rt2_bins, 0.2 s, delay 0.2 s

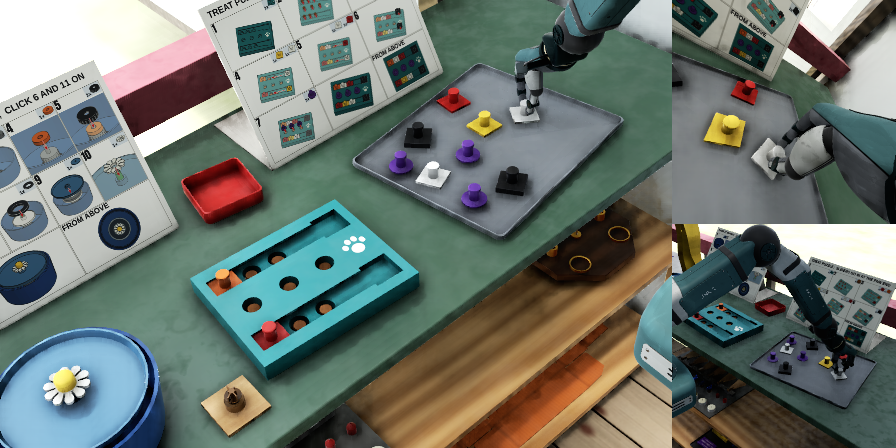R 675 -175 856, 3 6 -100, 92 -39 0, 8, tips 15 31 124, 15 62 125, 6 44 70. Camera -222 764 1785, 63 -36 -68, -57 -82 -9

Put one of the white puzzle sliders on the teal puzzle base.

0 128 128 128 141 120 107 255 128 128 128 128 128 128 128 128 128
